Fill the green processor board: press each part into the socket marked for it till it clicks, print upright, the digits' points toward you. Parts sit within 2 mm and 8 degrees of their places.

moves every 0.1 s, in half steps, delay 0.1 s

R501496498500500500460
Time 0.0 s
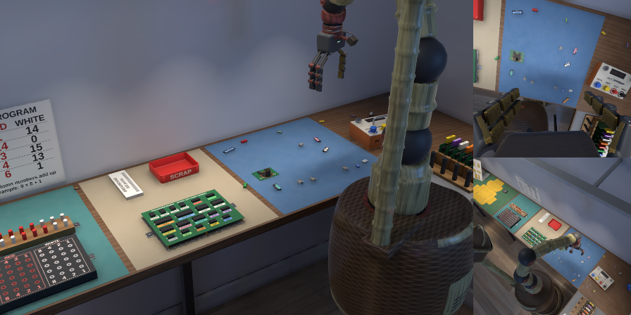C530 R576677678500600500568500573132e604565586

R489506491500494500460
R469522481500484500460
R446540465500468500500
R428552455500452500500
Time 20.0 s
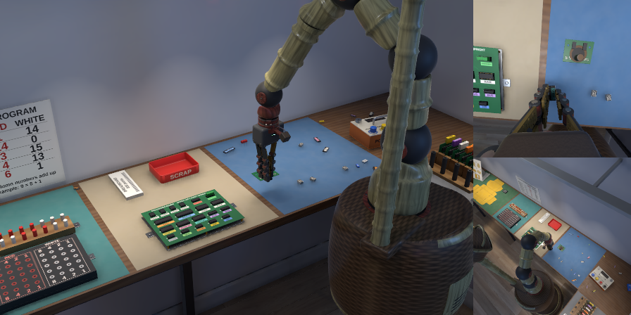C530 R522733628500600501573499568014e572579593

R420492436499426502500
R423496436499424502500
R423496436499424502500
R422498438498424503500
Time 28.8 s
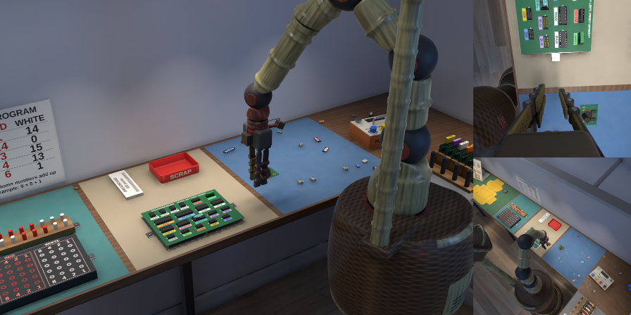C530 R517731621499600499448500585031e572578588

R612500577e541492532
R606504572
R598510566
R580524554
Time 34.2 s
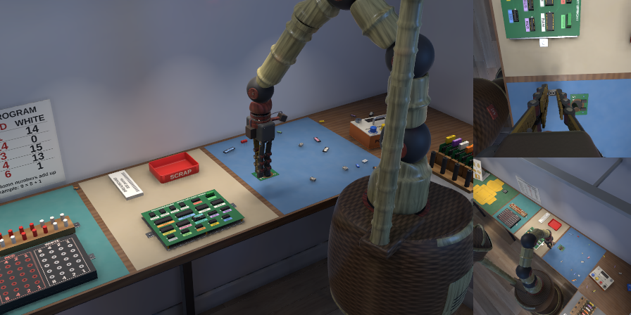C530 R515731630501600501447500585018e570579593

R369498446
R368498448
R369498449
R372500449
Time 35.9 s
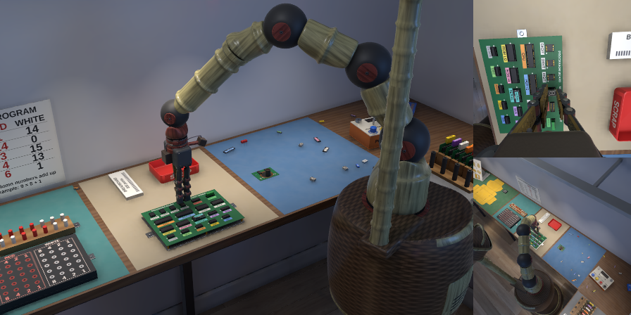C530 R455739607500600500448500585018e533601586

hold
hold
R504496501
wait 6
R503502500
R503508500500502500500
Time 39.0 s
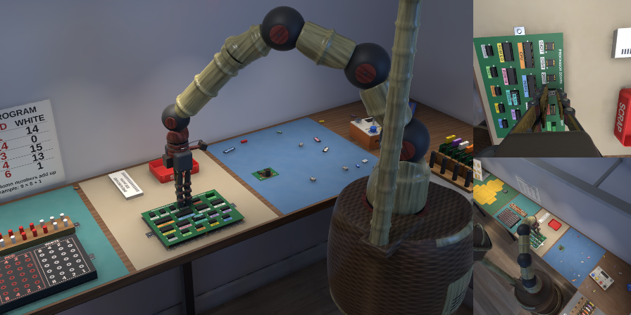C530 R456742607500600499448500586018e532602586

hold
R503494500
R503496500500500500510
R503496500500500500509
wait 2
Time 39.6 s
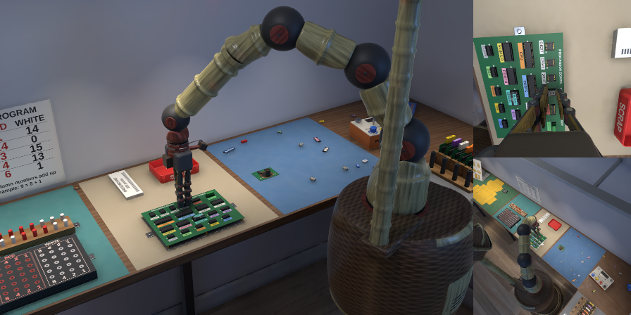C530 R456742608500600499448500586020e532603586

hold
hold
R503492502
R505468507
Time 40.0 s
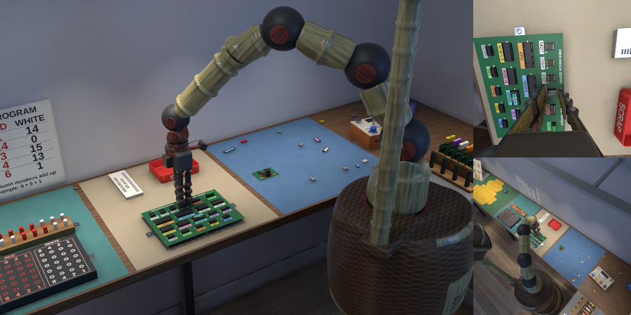C530 R456742607500600499448500586027e532603586

R510440516500500500495
R526432551
R543446588
R553470614
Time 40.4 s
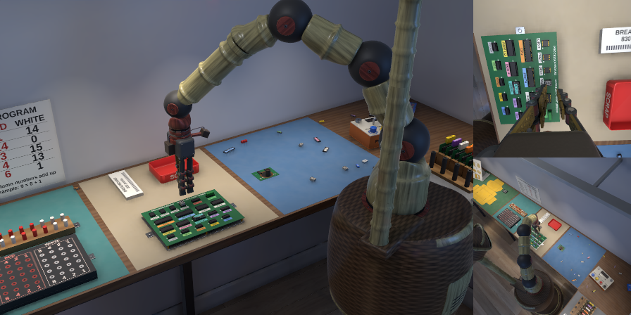C530 R459732614500600500448500586022e536597587

R553486622
R555496621
R555498621
R556496619503498500500
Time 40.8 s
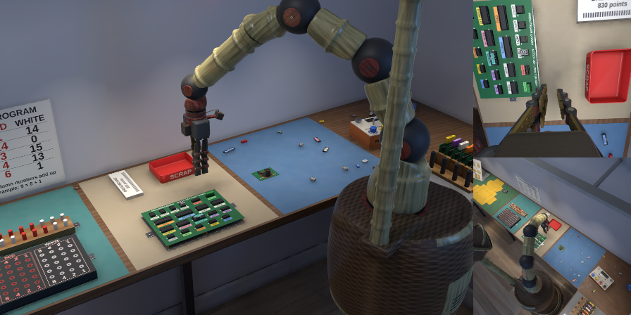C530 R469730638500600499448501586022e542596598

R556496619
R555496621
R555496621
R553498622
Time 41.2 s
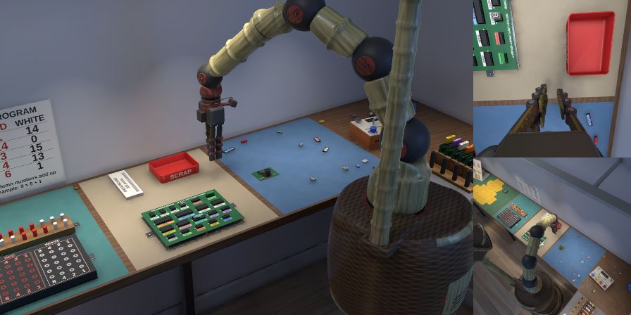C530 R480730662500600499448501585022e547597610

R555498621
R555498621
R555496621502498501500
R554496618
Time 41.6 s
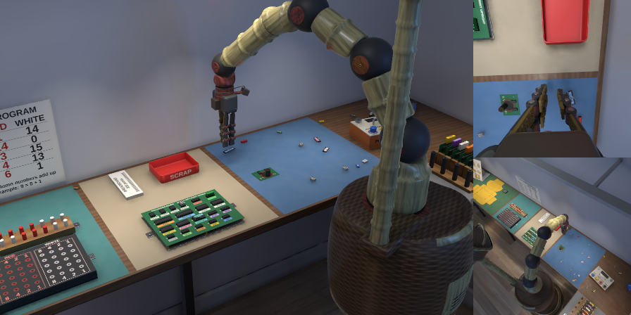C530 R491730686500600499448501585022e551601622

R554500615
R551506610
R547516601
R538528581
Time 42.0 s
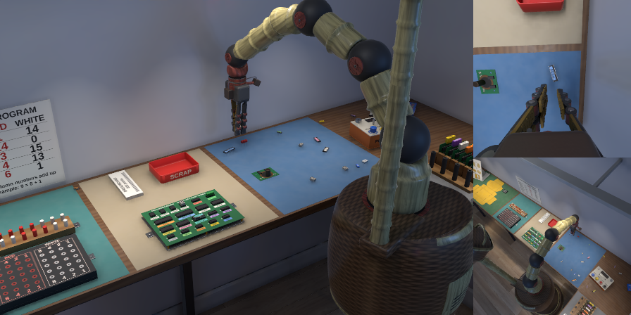C530 R501731709500600499447501585022e556608635

R528538558
R515540530
R506532512
R500520500
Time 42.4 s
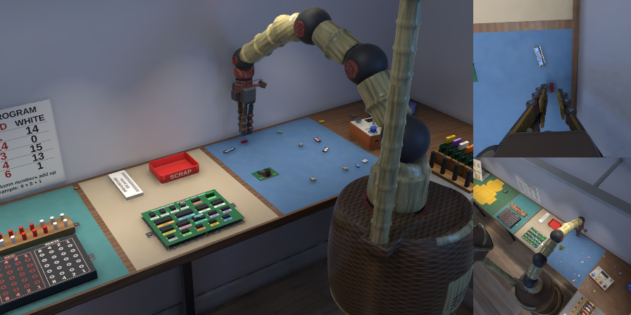C530 R506739721500600499447501585022e557617643

R501512496
hold
hold
hold
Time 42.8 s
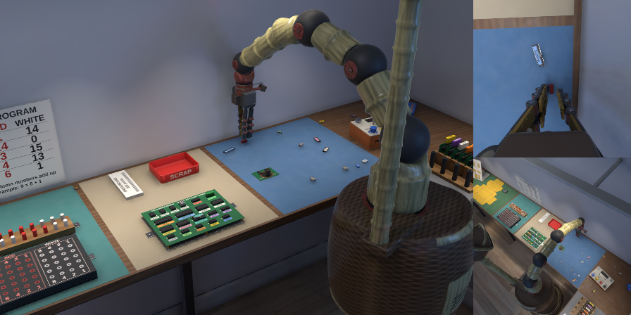C530 R506742721500600500447500585022e557619644

hold
hold
hold
R500496497
R498496496
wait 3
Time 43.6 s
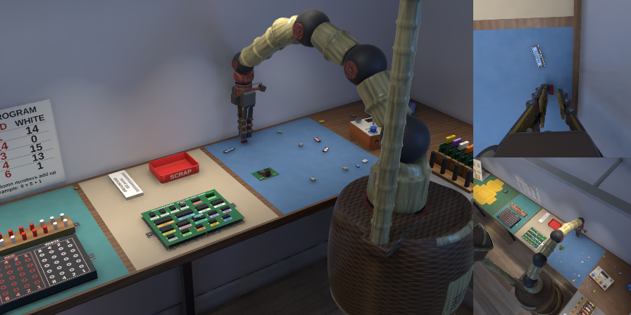C530 R506742720500600500447500585022e557619644

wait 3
R502508497500502500500
R504518495
R504524495
R502518497
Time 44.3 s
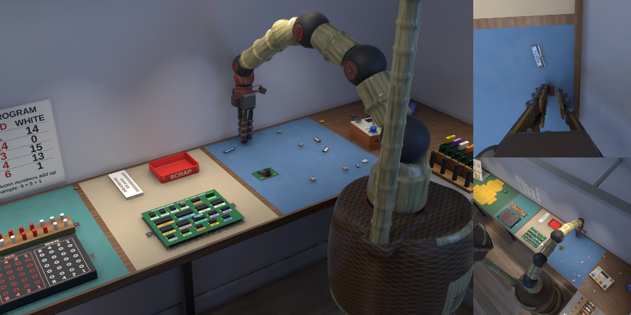C530 R506744720500600499448500585022e556620644

R501512498
R500506497
R500502497
hold
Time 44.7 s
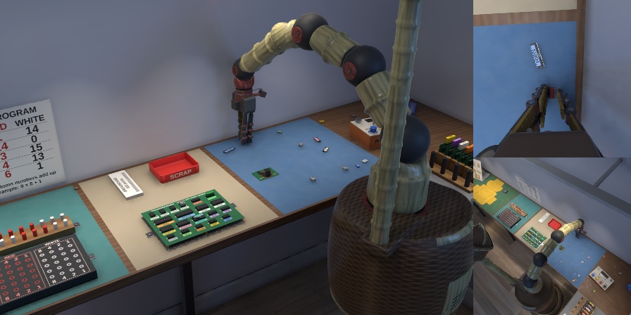C530 R506747720500600499448500585022e556622645

hold
R501496498500500500478
hold
hold
hold
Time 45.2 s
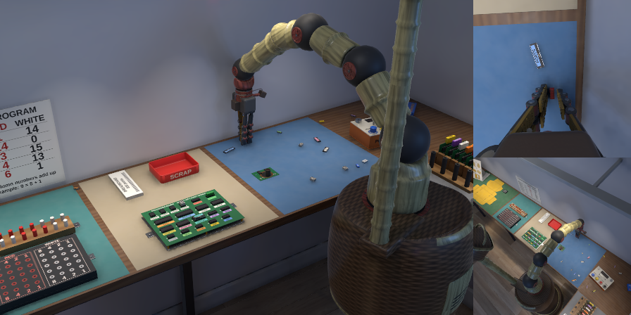C530 R506748720500600499448500585021e556622645

hold
hold
hold
hold
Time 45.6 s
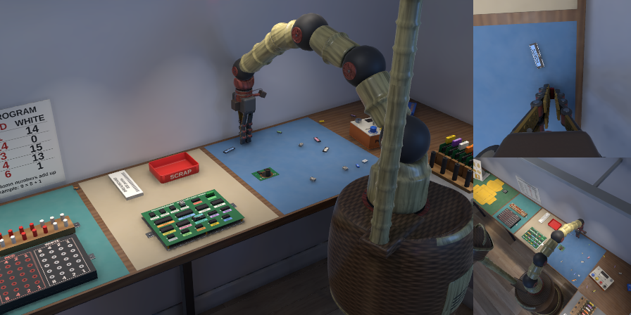C530 R506748720500600499448500585009e556622645

hold
hold
hold
hold
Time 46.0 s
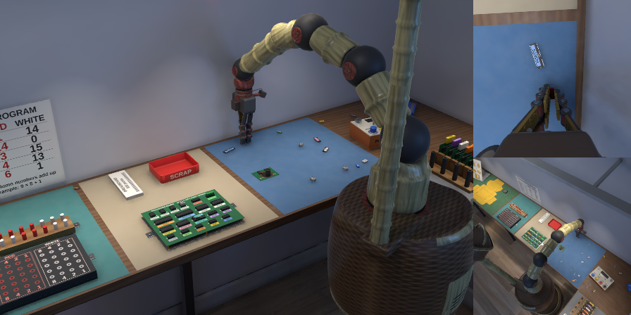C530 R506748720500600499448500585009e556622645

R501466496
R498436486
R483414453
R472422413
R460444386
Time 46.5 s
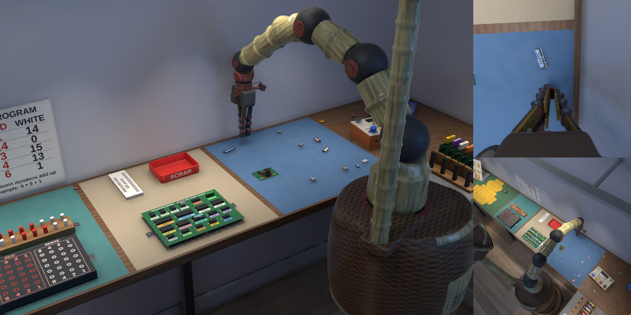C530 R505738717499600500448500585009e557615641

R453466376
R453488370498500499500
R453494370
R454496369
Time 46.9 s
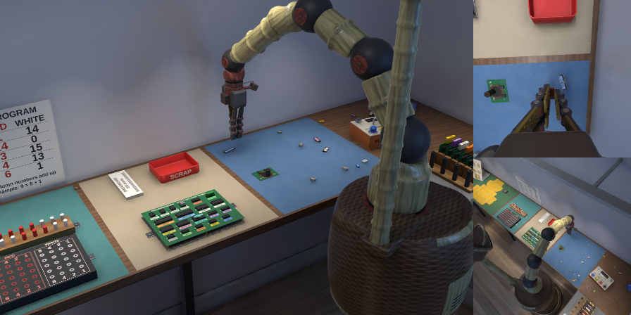C530 R496730693500600501448499585009e554603627

R454496371
R456496370
R454498371
R454496371
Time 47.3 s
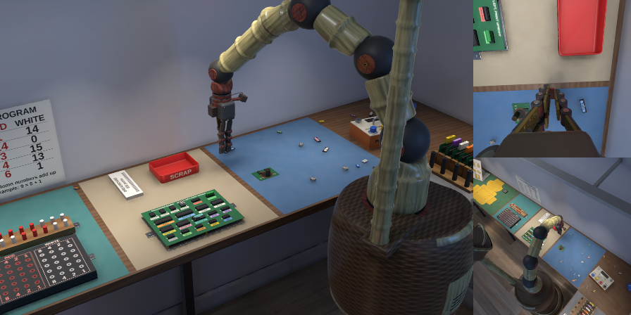C530 R486730667500600501448499585009e551597613

R454498371
R456496373499500502500
R456496373
R458498379
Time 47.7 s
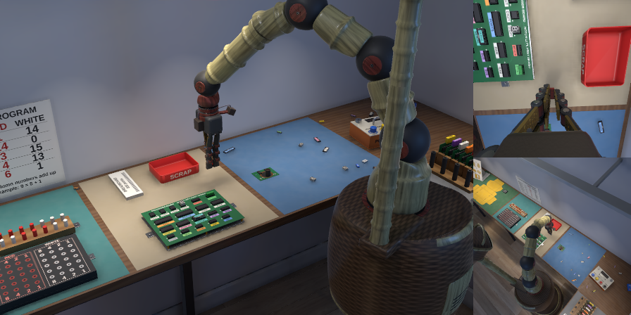C530 R476731642500600501448499585009e547594600

R463504389
R468516408
R476526427
R487532456
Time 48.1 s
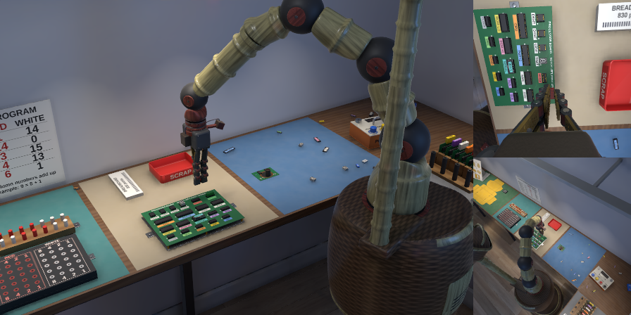C530 R468732619500600501448499585009e542594590

R495532481
R500520497
R503510500
R503500500
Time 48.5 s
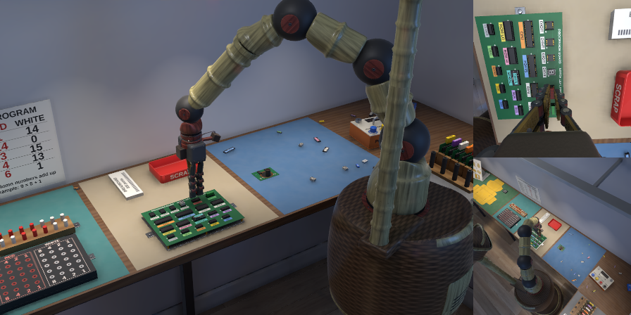C530 R466739613500600500448500585009e539597588

hold
R503498500
hold
hold
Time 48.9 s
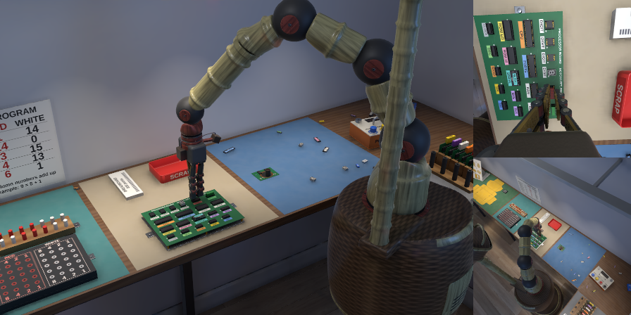C530 R466739613500600500448500585009e538597588

hold
hold
R503494502
R505496504
hold
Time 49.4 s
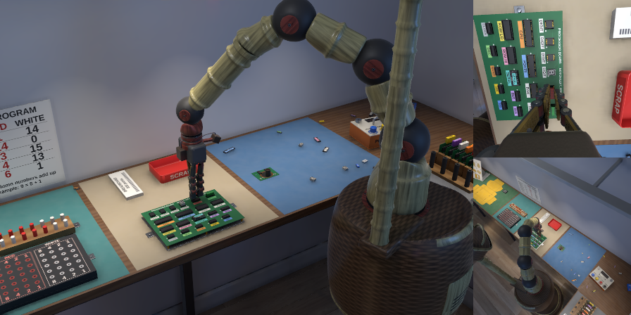C530 R466739613500600500448500585009e538597588

hold
R503496500
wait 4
R503496500
hold
hold
R503502500
R504508501
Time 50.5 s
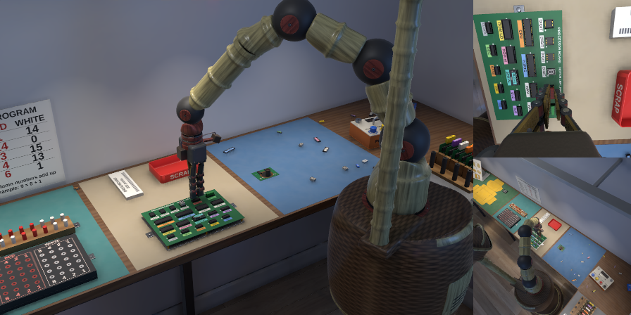C530 R466739614500600500448500585009e539597589

R504510501
R503506500500500500500
R503504500
R503506500
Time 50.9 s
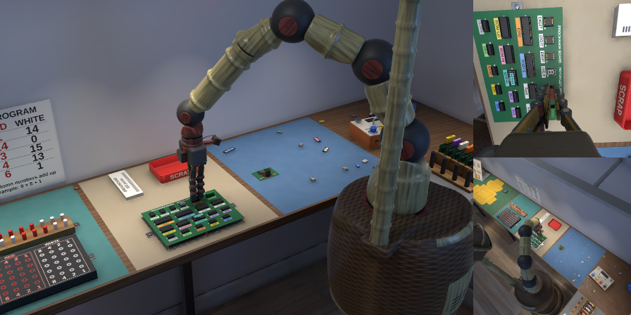C530 R466741614500600500448500585009e538598589

R503508500
R503512500
R503514500
R503520500
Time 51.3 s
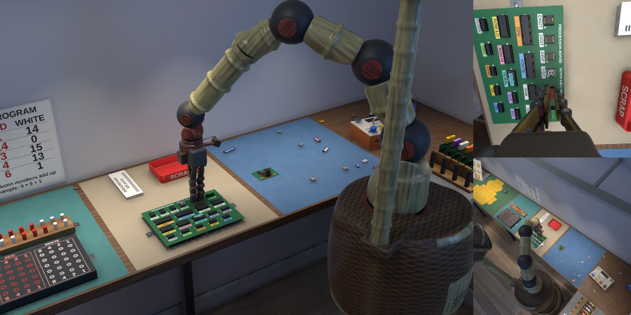C530 R466743614500600500448500585009e537599589

R503528500
R503530500
R503522500
R503510500
